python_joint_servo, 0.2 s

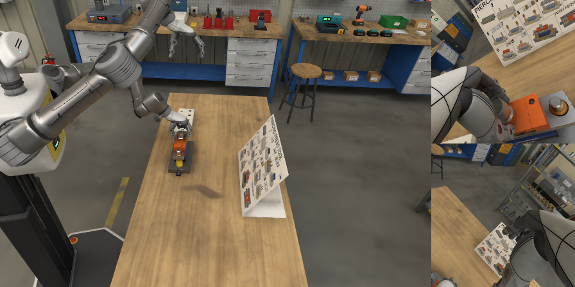R joints 121 22 -67 50 -100 92 -127, 658 130 573, 0 0 -100, 100 0 0, 104, tips 9 -10 133, 25 112 135, 7 113 135, -11 113 131. L joints 67 56 -83 123 34 -74 92, 623 143 146, 0 0 -100, -100 2 0, 37, tips 14 -24 134, 26 -78 135, 7 -78 135, -11 -43 71. Torso joints 832. Base. Camera 495 -1002 1031, 20 75 -63, 97 -24 3
right.servo_j([2.109, 0.390, -1.178, 0.875, -1.745, 1.611, -2.213])
right.gripper.move(0.104)
right.move_thumb(0.009, -0.010, 0.133)
right.move_index(0.025, 0.112, 0.135)
right.move_middle(0.007, 0.113, 0.135)
right.move_ring(-0.011, 0.113, 0.131)
left.servo_j([1.163, 0.969, -1.441, 2.143, 0.597, -1.291, 1.598])
left.gripper.move(0.037)
left.move_thumb(0.014, -0.024, 0.134)
left.move_index(0.026, -0.078, 0.135)
left.move_middle(0.007, -0.078, 0.135)
left.move_ring(-0.011, -0.043, 0.071)
torso.move(0.832)
base.move(0.000, 0.000, 0.000)

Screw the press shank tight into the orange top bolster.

left.servo_j([1.162, 0.973, -1.441, 2.144, 0.598, -1.282, 1.590])
left.move_index(0.026, -0.077, 0.135)
left.move_middle(0.007, -0.077, 0.135)
